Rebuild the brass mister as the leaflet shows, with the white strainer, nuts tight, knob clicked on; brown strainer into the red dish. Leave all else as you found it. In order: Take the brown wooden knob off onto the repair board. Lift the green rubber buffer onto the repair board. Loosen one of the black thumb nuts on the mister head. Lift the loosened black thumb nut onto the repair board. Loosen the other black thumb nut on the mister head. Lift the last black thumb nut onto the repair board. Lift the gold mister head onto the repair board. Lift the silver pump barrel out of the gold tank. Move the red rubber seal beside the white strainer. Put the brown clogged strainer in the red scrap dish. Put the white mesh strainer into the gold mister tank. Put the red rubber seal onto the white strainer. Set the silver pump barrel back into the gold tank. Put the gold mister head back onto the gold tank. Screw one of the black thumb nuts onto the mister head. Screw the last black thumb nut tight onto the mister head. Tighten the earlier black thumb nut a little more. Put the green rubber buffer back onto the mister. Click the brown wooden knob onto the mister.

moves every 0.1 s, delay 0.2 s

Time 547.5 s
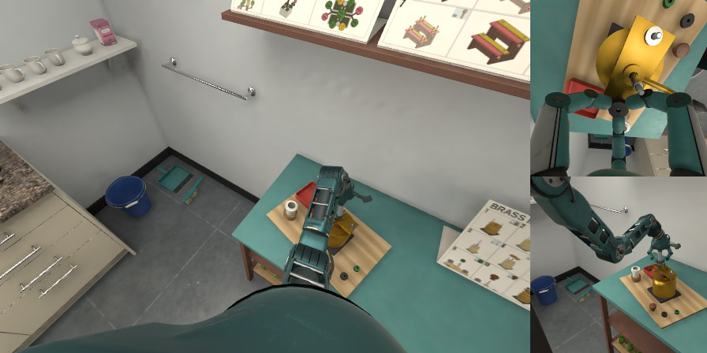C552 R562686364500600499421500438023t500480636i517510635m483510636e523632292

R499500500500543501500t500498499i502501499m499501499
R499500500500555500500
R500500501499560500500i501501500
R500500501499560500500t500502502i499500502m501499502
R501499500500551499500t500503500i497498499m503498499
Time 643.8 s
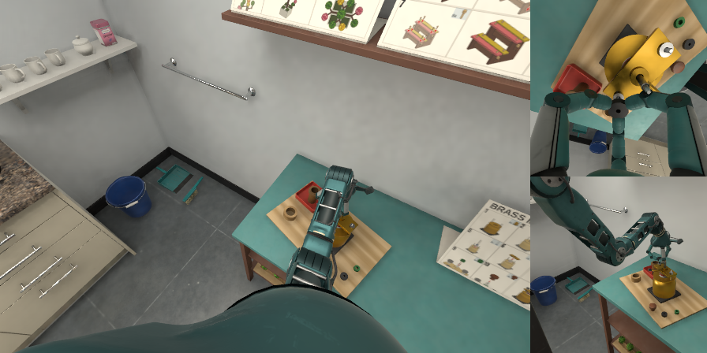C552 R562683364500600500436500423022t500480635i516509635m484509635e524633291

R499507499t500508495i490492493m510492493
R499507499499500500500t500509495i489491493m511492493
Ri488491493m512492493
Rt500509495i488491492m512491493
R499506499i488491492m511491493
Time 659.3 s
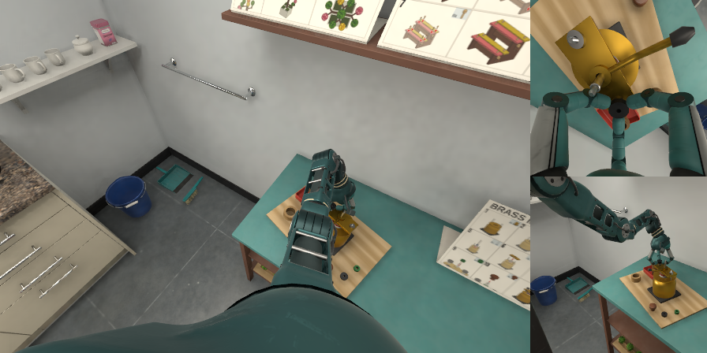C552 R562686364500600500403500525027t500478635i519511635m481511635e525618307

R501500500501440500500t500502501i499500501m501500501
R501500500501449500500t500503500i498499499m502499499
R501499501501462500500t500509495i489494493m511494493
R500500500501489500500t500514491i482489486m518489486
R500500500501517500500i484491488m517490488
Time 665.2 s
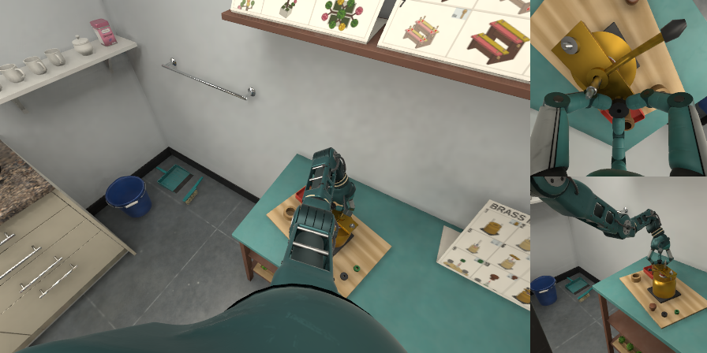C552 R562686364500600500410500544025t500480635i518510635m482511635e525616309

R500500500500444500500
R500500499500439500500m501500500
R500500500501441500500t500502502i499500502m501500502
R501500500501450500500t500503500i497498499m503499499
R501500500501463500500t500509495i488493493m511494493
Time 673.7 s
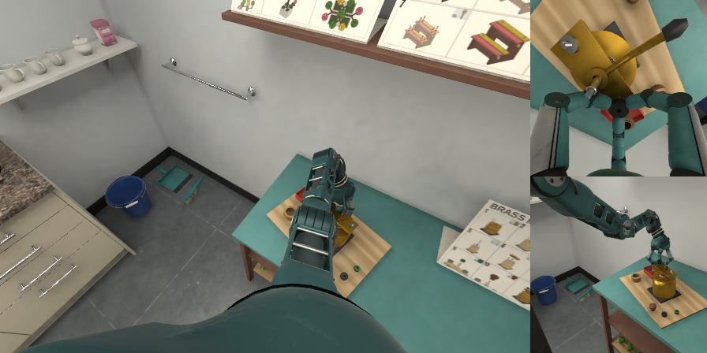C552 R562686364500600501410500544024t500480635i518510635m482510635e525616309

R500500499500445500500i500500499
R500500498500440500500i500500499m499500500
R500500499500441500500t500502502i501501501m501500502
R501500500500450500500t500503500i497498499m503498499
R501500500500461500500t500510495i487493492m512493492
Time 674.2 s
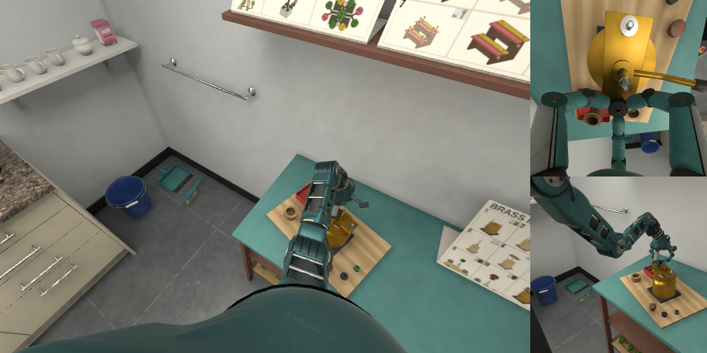C552 R562686364500600500408500461028t500477635i519511635m481511635e523629297

R501501500501478500500t500516489i479488484m519489484
R500500500501492500500t500514492i482490487m517490487
Rt500511493i484491489m515491489
Rt500510494i486492491m513492491
Rt500508495i488493493m511494493
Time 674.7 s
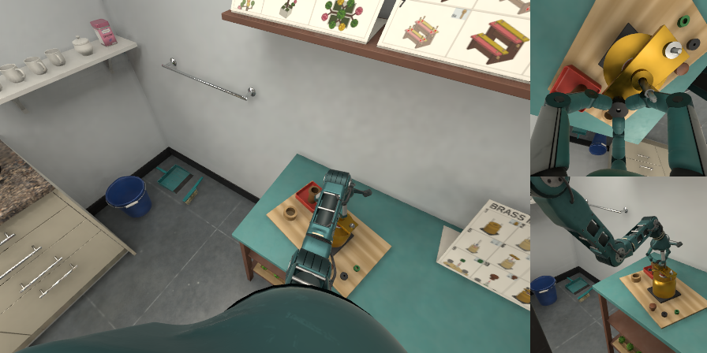C552 R562686364500600500436500423022t500481635i517510635m483510634e524633290

Rt500506496i491495494m509495494
R500500500500508500500t500504497i493496496m506496496
R500501500500521500500t500504498i494497497m505497497
R500501500499536500500t500503498
R500501500499550500500i495497497m504497497
R500501500500558500500m504497498
R500500500500561500500
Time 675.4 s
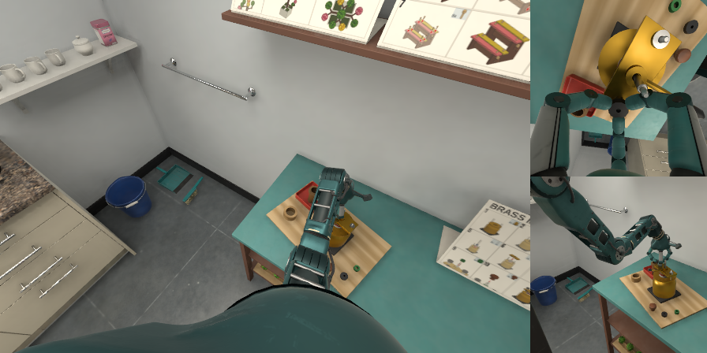C552 R562686364500600500417500444022t500480635i517510635m483510635e523632293

R500500500500556499500t500502499i498499499m502499499
R500500500499546499500t500500501i500500501m501500500
Rt500499500i501500500m499500500
R500500500500493500500t500498500i501501500m499501500
R500501500500467501500t500498499i501501499m498501499
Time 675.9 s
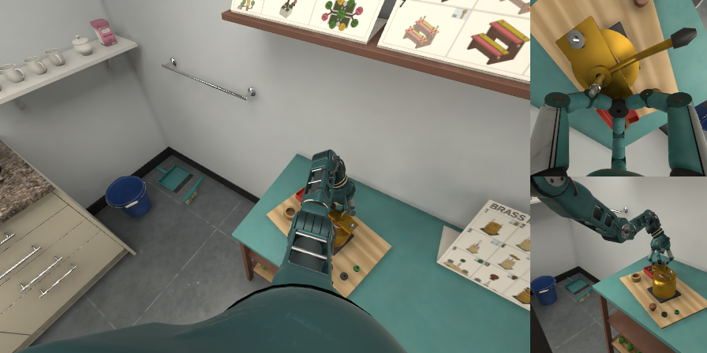C552 R562686364500600500408500538024t500480635i517510635m482510635e525617309

R500500500500449501500m499501500
R500500500501441500500t500499500
R500500499501439500500
R501500500501445500500t500500502i501500502m500500502
R501499500501454499500t500505499i495497499m505497498
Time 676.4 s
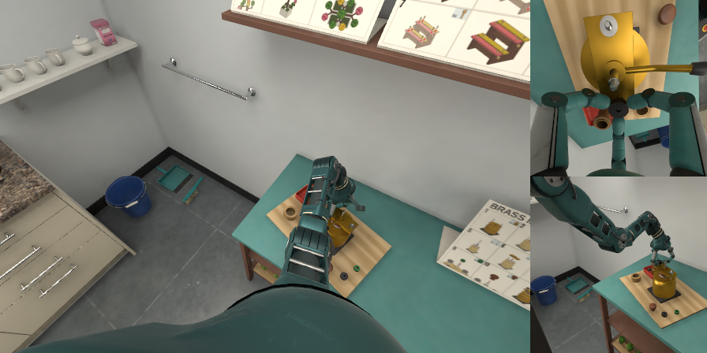C552 R562686364499600499402499482028t500478635i519511635m481511635e523627299

R501500500501477499500t500512494i486492491m514492491
R500500500501507500500t500499501i501501501m499500501
R500500500500533501500t500502499i496498499m504498499
R500500500500550500500t500507496i491495495m510494494
R500500500500558500500t500510494i488493492m513493491
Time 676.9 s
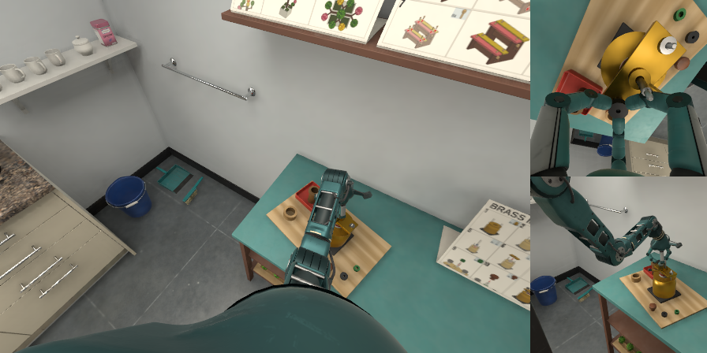C552 R562686364500600500426500433023t500480635i517510635m483510635e523633291

R500500501499561500500t500508495i490494493m510494493
R501500501499556499500t500504498i495497497m505497497
R501499500500546499500t500499501i500500501m500500501
R501499500500530499500t500498500i501500500m499501500
R501499500500514500500t500498500i501501500m498501500
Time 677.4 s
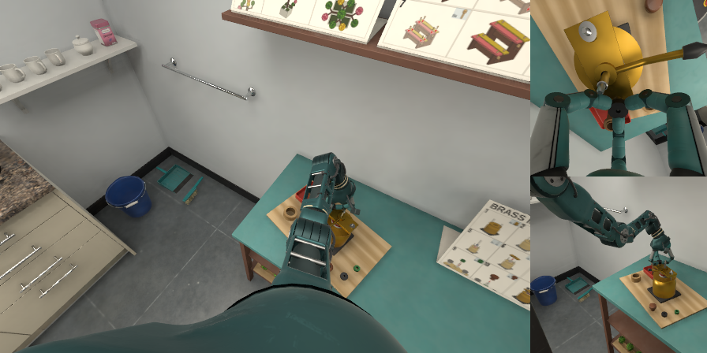C552 R562686364500600500403500524022t500480635i516509635m483510635e524620306

Rt500498500i502501500
Ri501501500m499501500
R500500500t500499500
hold
hold
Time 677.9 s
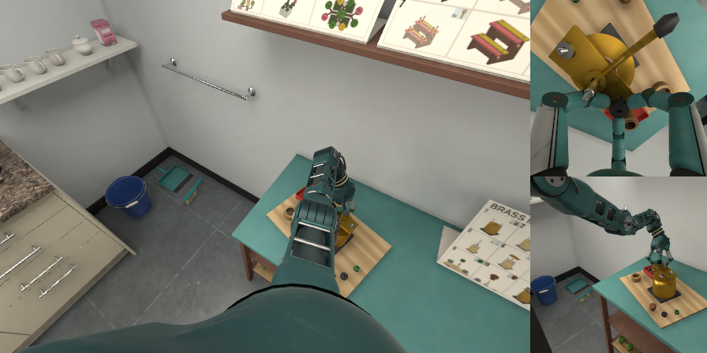C552 R562686364500600500413500549028t500477636i519511636m481511635e526613311

R499501501
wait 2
Rt500499500i501501500
hold
Rt500497501i503502501m498501501
Rm497502501
hold
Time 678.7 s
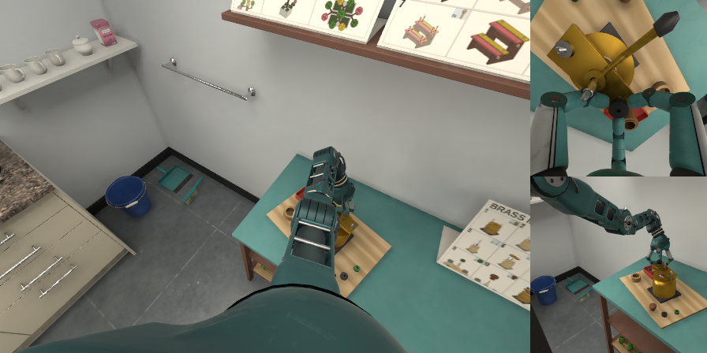C552 R562686364500600500413500549030t500476635i520512636m480511635e526613312

hold
R500498500
R500489500
R501478499t500498500i502501500m498501500
R504466495500501500500
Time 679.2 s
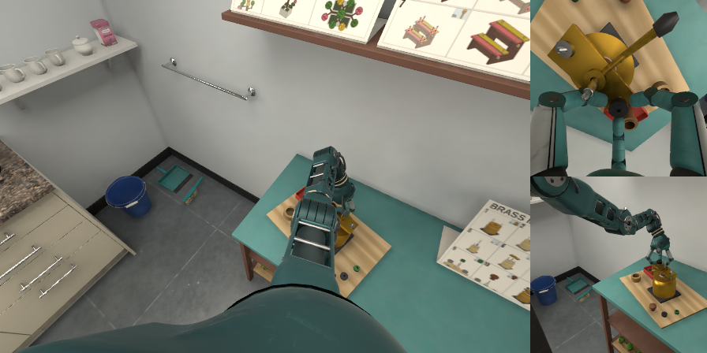C552 R562686364500600500413500549035t500474636i522513636m477513636e526613312

R508461488
R516469475500503500500
R522483461499505501500
R523497450499507501500
R521507444499507500500
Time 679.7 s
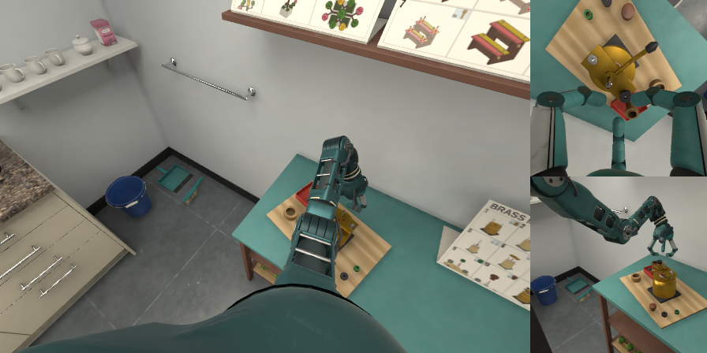C552 R567670357501600501415500552039t500472636i524514636m476514636e527619306

R515520443499507500500
R508530445499507500500
R502540450500506500500
R499545458500505500500
R498553468
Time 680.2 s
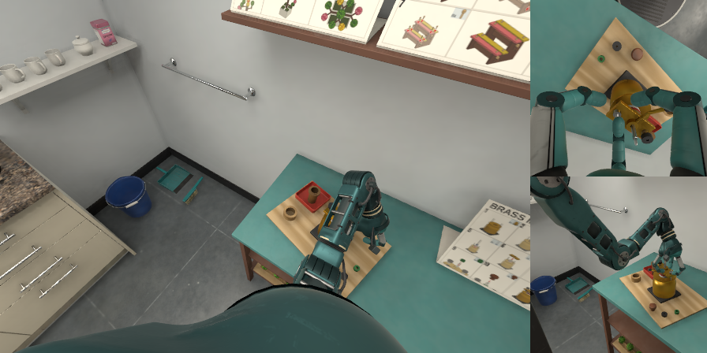C552 R575678329500600500422500562039t500472636i524514636m476514636e528634287

R497560477499502500500
R497562483499502499500
R497559487500502499500
R498546491
R498531494
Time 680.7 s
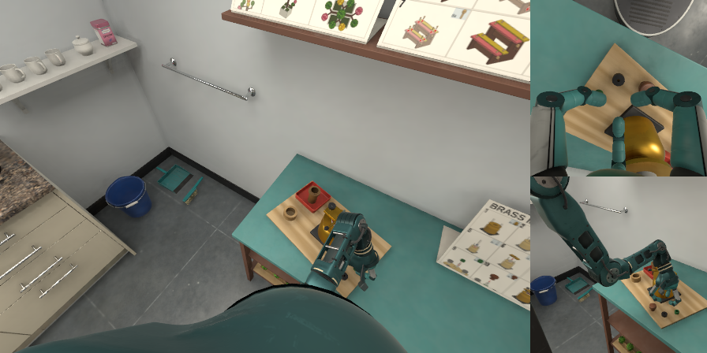C552 R573708314500600499425500566039t500472636i524514636m476514636e523642273

R499516498
R500506499
hold
R500500500
hold
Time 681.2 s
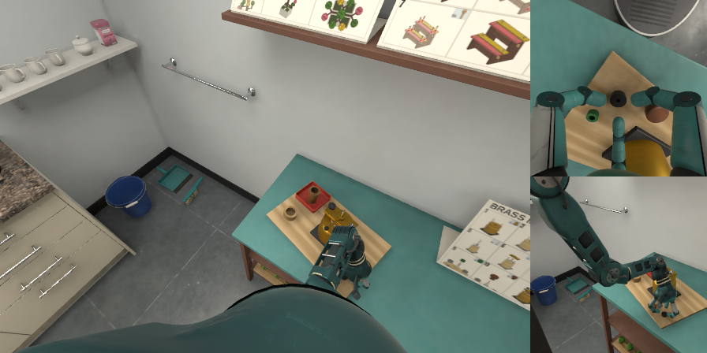C552 R573720312500600500425500567039t500472636i524514636m476514636e523642273

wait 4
R501499500
hold
hold
hold
R500505501
R501511501
R501514501
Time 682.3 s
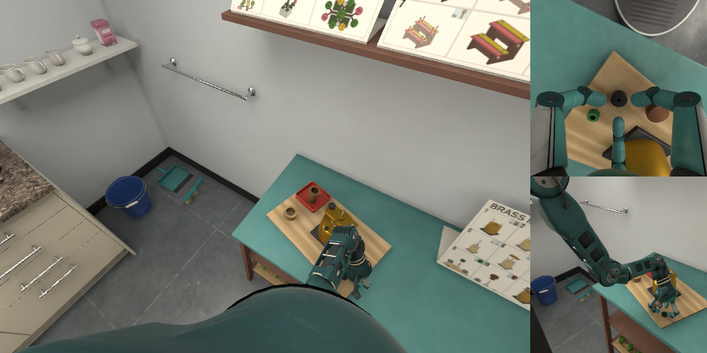C552 R573720312500600500425500567039t500472636i524514636m476514636e524642273

R500514500t500504500i498499500m502499500
R500510500t500506500i496498500m504498500
R500504500i496498500m504498500
Rt500503500i496498500m504498500
Rt500502500i496498500m504498500
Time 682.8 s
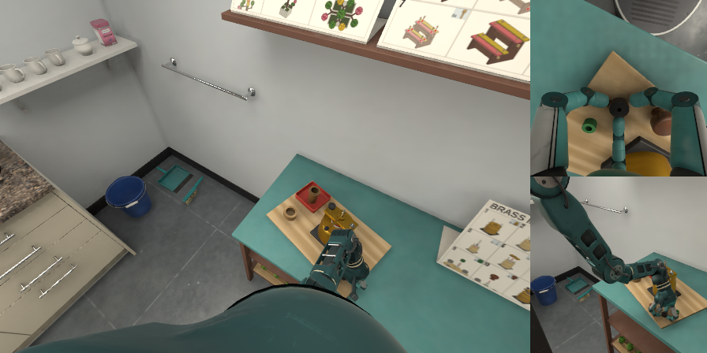C552 R573726313500600500425500566032t500477636i522512636m478513636e525640275

Rt500502500i496498500m504498500
Rt500500499i498499499m502499499
R500499500t500504497i493496495m507496495
R502492501t500509494i487492490m513492490
R505481503500499500500t500511493i485491488m515491489
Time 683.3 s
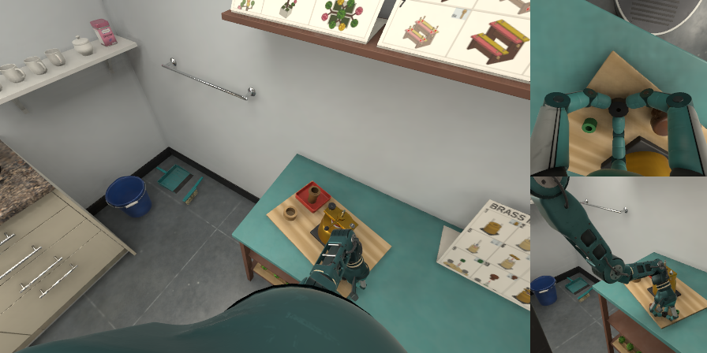C552 R573726313500600500425500567025t500479636i518510636m482510636e526640276

R514468508500496500500i486492490
R522458513500492500500m513492491
R526451518500490500500t500509495
R524448521500488500500i487492492
R520447525500487500500
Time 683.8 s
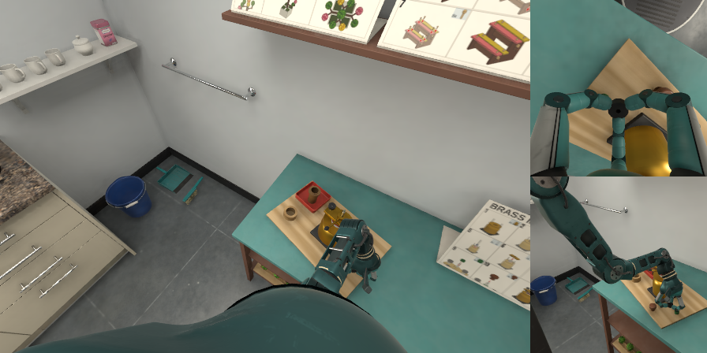C552 R580711317500600500420500561021t500481635i516509634m484509634e527640275

R514448528500486500500t500508495i488493492m512493492
R505450532500485500500i488493492m511493493
R496455535500483500500i489493493m511494494
R484466538500483500500t500507496i489493493m510494494
R476479536500484500500i490493493
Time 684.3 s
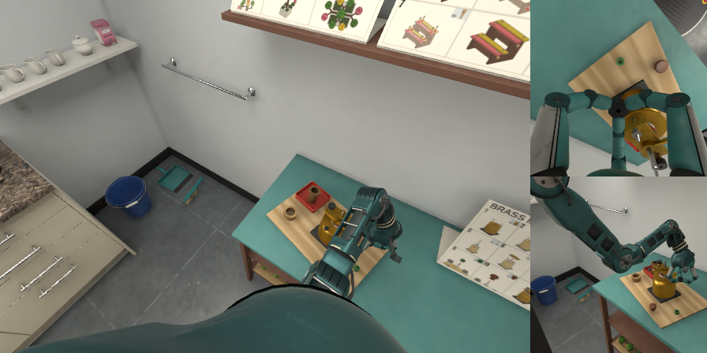C552 R587684331500600500408500539021t500481635i516509635m484509635e532634283

R478494527500489500500
R484504517500493500500
R492507508i490494494m510494494
R498505502
R500502500
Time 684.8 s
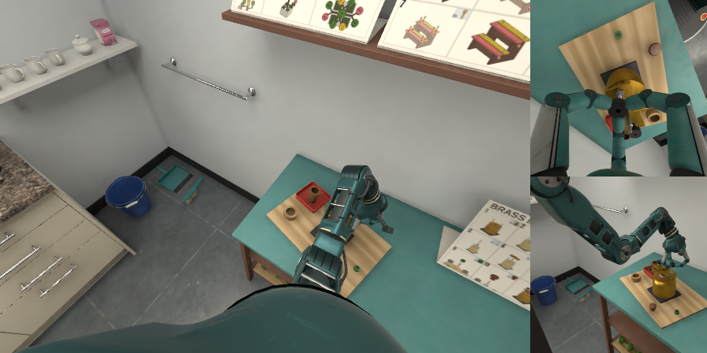C552 R578678345500600499402501518021t500481635i516509635m484509635e529631291

R500502499
hold
Rt500506497i491494494m509494494
Ri491494494m509494494
R500500500i491494494m509494494
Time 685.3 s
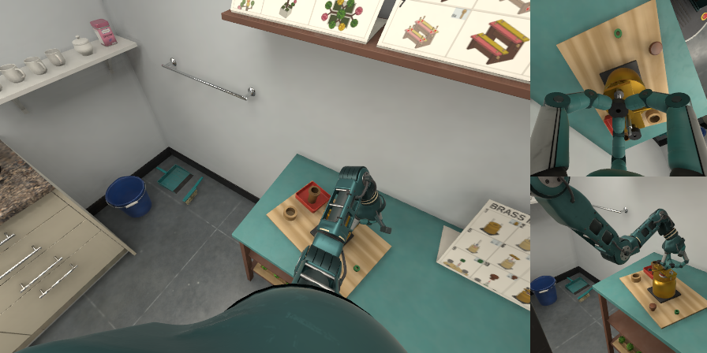C552 R578679345500600500402500518022t500481635i516509635m484510635e529631291

R500501500i491494494m509494494
R500505500
R499509500
R499511500
R500511501
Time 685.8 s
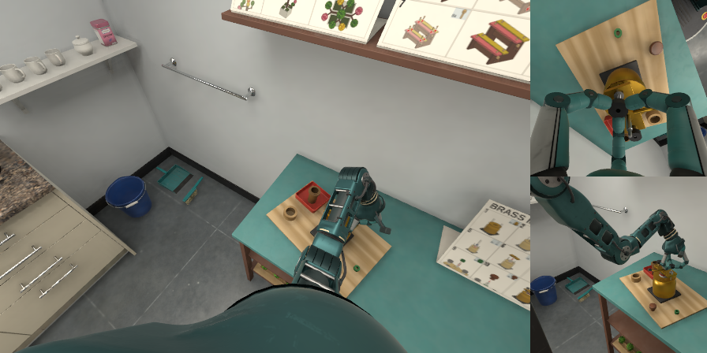C552 R577681345500600500402500518022t500480635i516509635m484509635e529631291

R500510500
R500507500
R500504500
Ri492494494m508494494
hold
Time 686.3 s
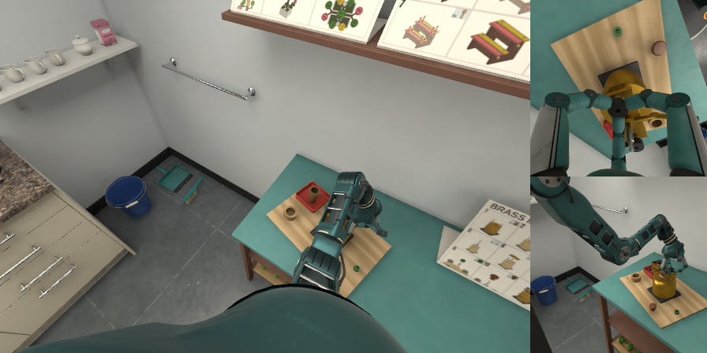C552 R577685345500600500402500518022t500480635i516509635m483510635e528632290

Ri492494494m508494494
R500500500500501500500t500504497i494495496m506495496
R500500500500509500500t500501499i498498499m502498499
R500500500500520500500t500501500i499500500m501500500
R500500500500536501500t500501500
R500500500500549501500
R501500500500556500500
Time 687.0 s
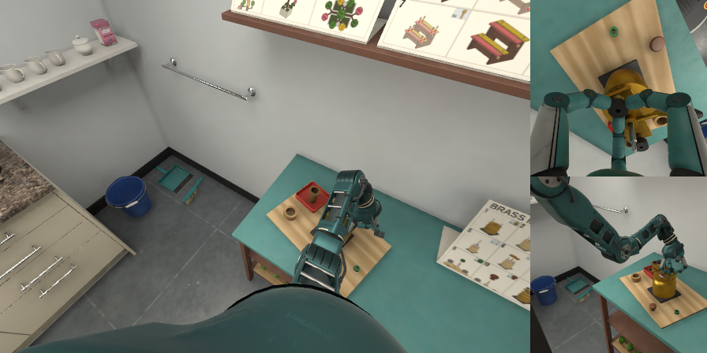C552 R577685345500600500405500531024t500480635i517510636m483510636e529630293

R501500500499555500500t500498499i502501499m499501499
R500500500499544500500t500496499i503502499m497501499
R500499499499529500500
R500499499500506500500t500499500
R501499500500485500500t500500501
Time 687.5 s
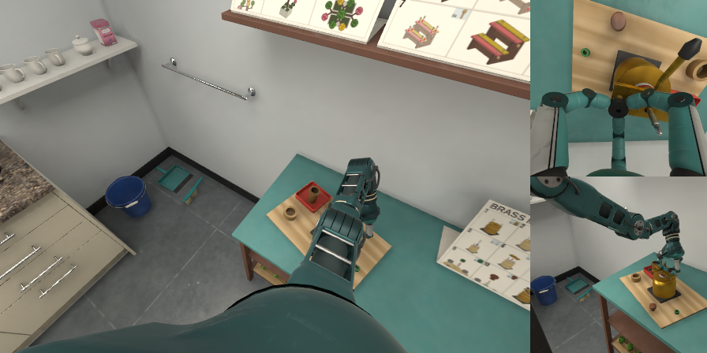C552 R577686345500600500465500594028t500477635i519511635m481511635e539612306

R499501500500464500500i501500501m499500501
R499500501501450500500t500500501
R499500499500444500500
R500500499500445500500t500503501i499499501m501499501
R500500499500456499500t500502499i498499499m502499499
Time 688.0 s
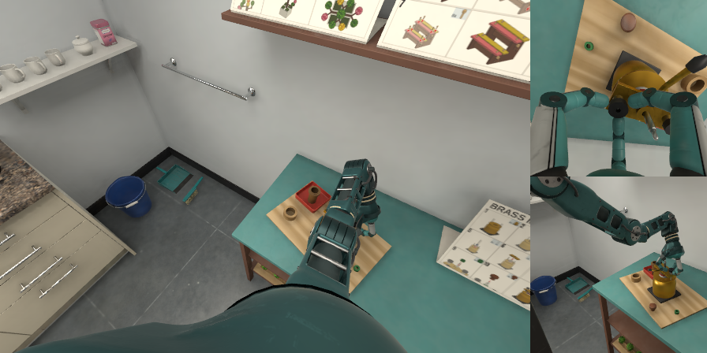C552 R577685346500600500435499576031t500476636i521512636m479512636e535620301

R501500499500472499500t500509495i488493493m512493493
R500500500500494500500t500500499i499499500m501499500
R500501500500515500500t500506498i492496496m508495496
R500501500500536500500t500511494i486492490m515491489
R500501500500550500500t500509495i488493492m512493491
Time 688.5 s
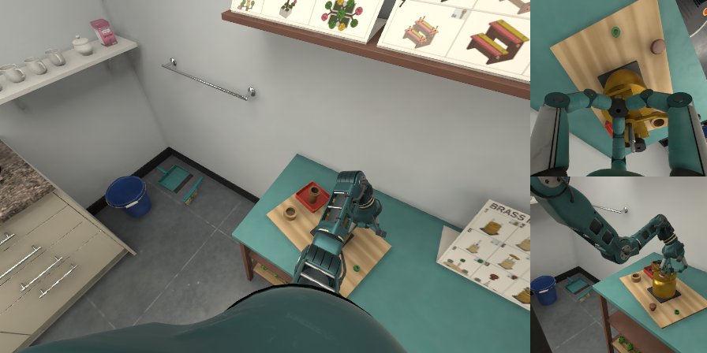C552 R577685345500600500403500524024t500480635i517510635m482510635e529631292

R500500500500556500500t500507496i490494494m511494493
R500500500500554500500t500505497i492495495m508495495
R501500500499544500500t500502499i497498499m503498499
R501500500499529500500t500499500i501500500m499500500
R500500500500506500500t500499500
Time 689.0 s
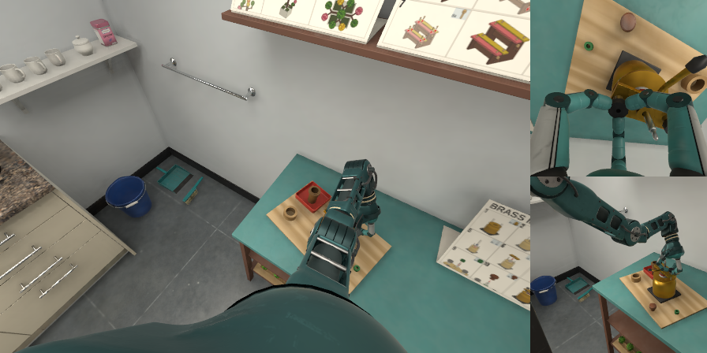C552 R577686346500600501452499587023t500481635i517510634m483510635e537617304

R500500500500485500500t500498500i501501500m498501500
R500500500500464500500
R500500500500450500500
R500500499500444500500
R500500499500445500500t500502501i499500501m501499501
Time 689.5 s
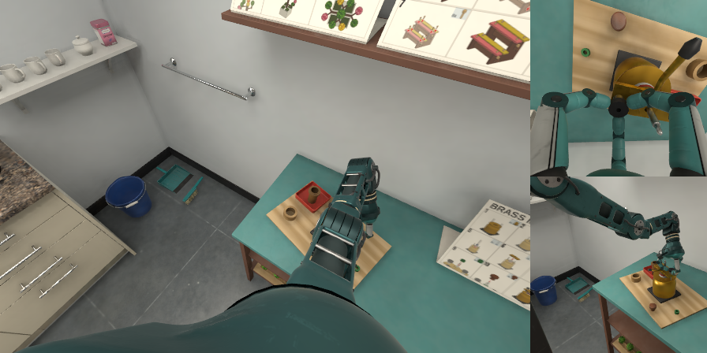C552 R577685346500600500451500587027t500478635i519511635m481511635e537616304

R500500499500456500500t500503500i497498499m503498499
R500500500500471499500t500509496i489494493m511493493
R500500500501494499500t500514491i482490486m518490486
R500500500501515500500t500512492i484491488m516491488
R500500501500536500500t500510494i487493491m514492491
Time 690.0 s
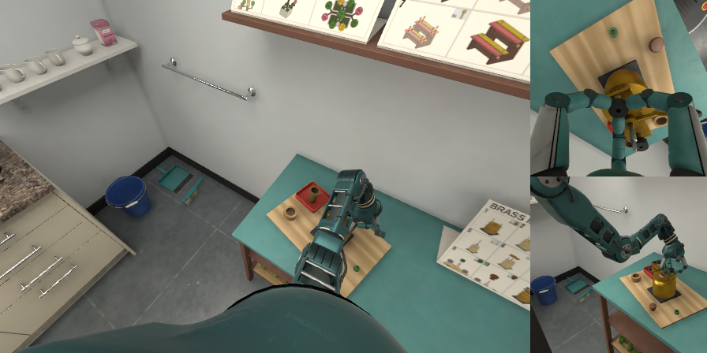C552 R577685345500600499403500523023t500480635i517510635m482510635e529631292

R500500501500550500500t500508496i489494494m512493493
R500500501500556500500t500506497i491495495m510494494
R500500501500555500500t500504498i493496497m507496496
R500500500499545500500t500502499i497499499m503499499
R501499500499530500500t500500499i500500499m499500500
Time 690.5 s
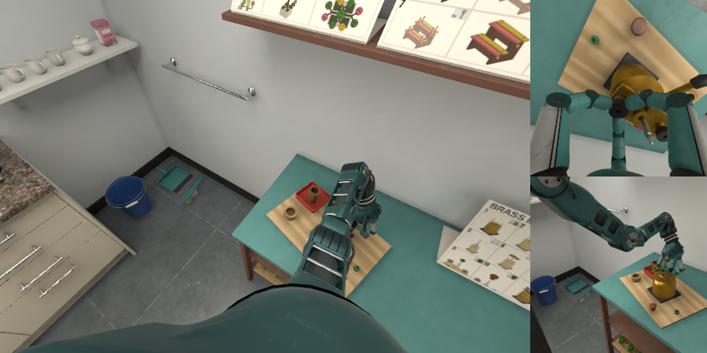C552 R577686346500600501435499576022t500481635i517510634m483510635e535621301

R500500500499507500500t500499500i501500500
R500500500500485500500t500498499i501501499m499501499
R500500500500465501500m498501499
R500500500500451501500
R500501500500444500500i501500500
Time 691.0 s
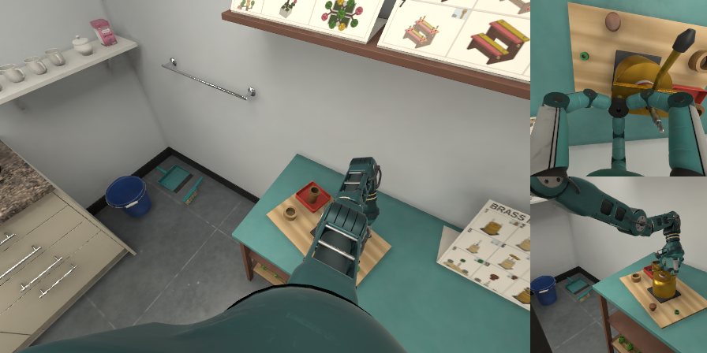C552 R577685345500600500464500593026t500479635i518511635m482511635e539612306

R500501499500445499500t500499502i502501502m501500502
R499500499500456499500t500503501i497498500m503498500
R500500499500470500500t500511495i487492492m513493492
R500500499500485500500t500518488i478487482m521488482
R500500500t500516489i481489485m519489485
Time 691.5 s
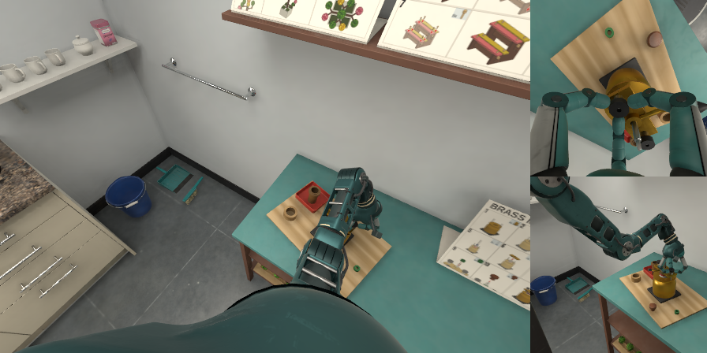C552 R578685346500600500405500531027t500478636i519511635m481511635e530629293

Rt500513492i484491488m516491488
R500499500501500500500t500510494i486492491m514492491
Rt500509495i488493493m512493493
R500500500t500507495i490495494m510495494
R500500500500502500500t500505497i493496496m507496496
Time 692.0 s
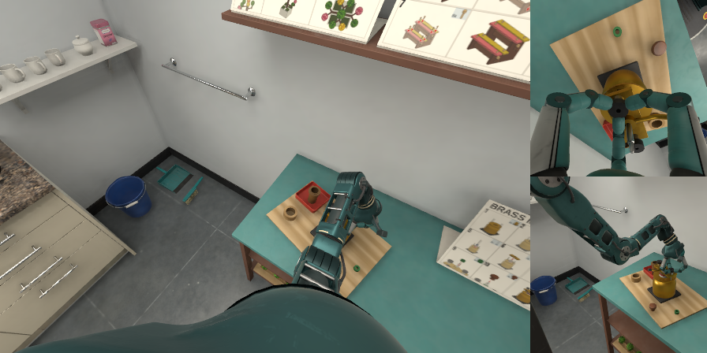C552 R577685345500600500402500518022t500481635i517510634m483510634e529631291

R500500500500509500500t500504498i495497497m505497497
R500501500500520500500t500503498i496498498m504498498
R500501500499536500500i497499498m503498498
R500500500499550500500t500502498
R500500501500556500500
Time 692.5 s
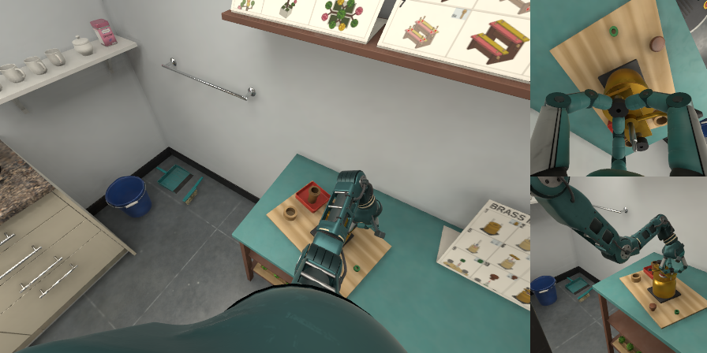C552 R577685345500600501405500531022t500481636i517510635m483510635e530630293

R500500500500555500500i497499499
R500500499499544500500t500501500i499500500m501500500
R500499499499528500500t500500501i501500500m499500500
R500499500500506500500t500499500i501501500m499501500
R500500500500485500500t500498500i502501500m498501500
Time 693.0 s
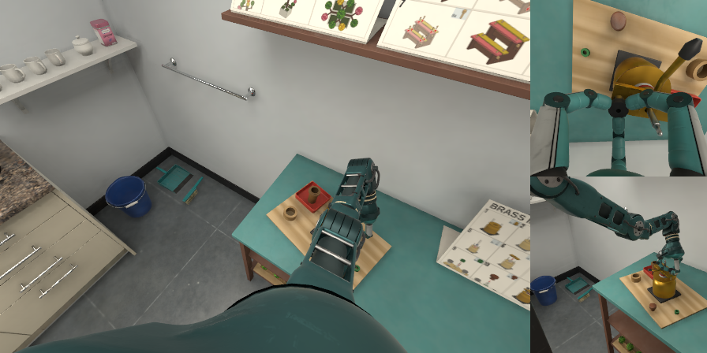C552 R577686345500600500465500594023t500480635i517510635m483510635e539612306

R500501500500464501500
R500500500500450501500
R500500500501444500500
R500500499501445499500t500502501i499499502m501499502
R500500499500456499500t500502500i499499500m501499500
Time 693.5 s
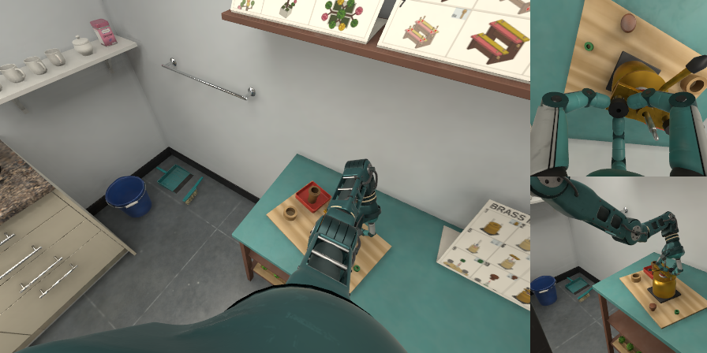C552 R577686346499600500435500576028t500478636i519511635m480511635e535620302

R500500499500472499500t500509496i490494494m510494494
R500501500500495500500t500515491i482490487m518490487
R500501500500515500500
R500500501500535500500t500510494i487492491m514492491
R500500501500550500500t500508495i489494493m512493493
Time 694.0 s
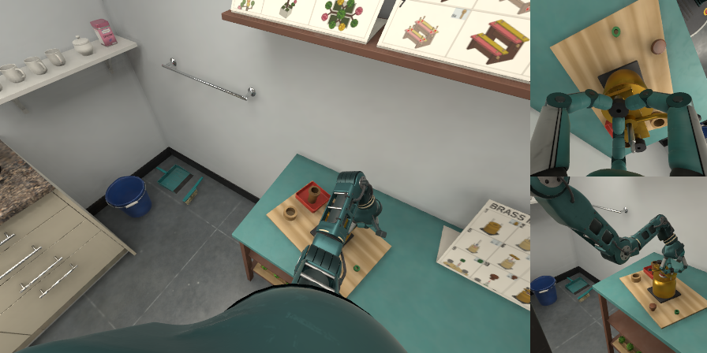C552 R577686345500600500403500524022t500482635i517510634m482510634e529631292

R500500501500557500500t500507495i491495494m510494494
R500500501499555500500t500505497i494496496m507496496
R500500500499544500500t500502499i498499499m502499499
R500500500499529500500t500500501i500500501m499500500
R500500500500507500500t500499500i501500500m499501500
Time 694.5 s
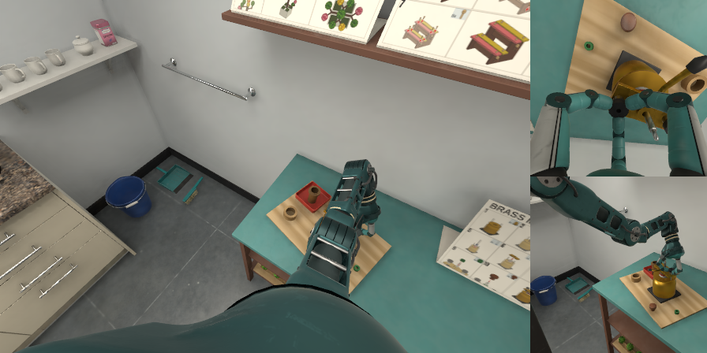C552 R577686346500600500451500587022t500481635i517510635m483510635e537616304

R500500500500486500500t500498500i501501500m498501500
R500501500500465501500t500498499i501501499m498501500
R500501500500450501500
R499500500500444500500m501500500
R499500499500445499500t500502501i499500502m501499502
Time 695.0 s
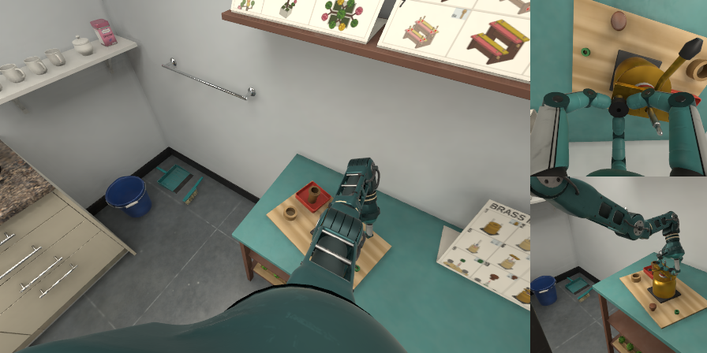C552 R577686346500600500451500587027t500478636i519511635m481511635e537616304

R500500499500456499500t500503499i498499499m503498499
R500500499500471499500t500510495i488493493m511493493
R500500500500494500500t500515490i481489485m518489485
R500500500500515500500t500513492i484491488m516491487
R500500500500536500500t500510494i487492491m514492490
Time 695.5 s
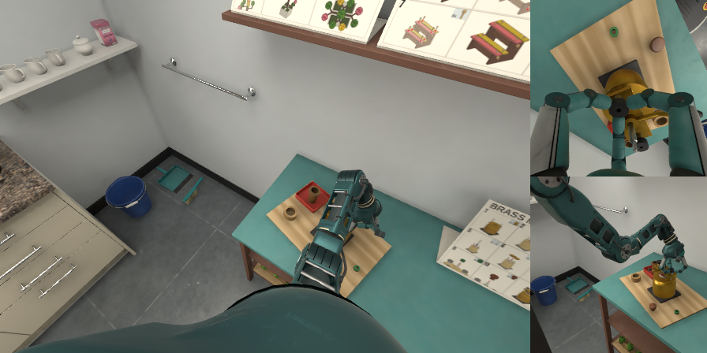C552 R577686346500600500403500523023t500481635i517510634m483510635e529631292

R500500501500550500500t500508495i489494493m512493492
R500500501500556500500t500507495i490495494m510494493
R500500501500555500500t500505497i493496496m507496496
R500500500499544500500t500502499i497499499m503498499
R500499500499529500500t500499500i501500500m499500500
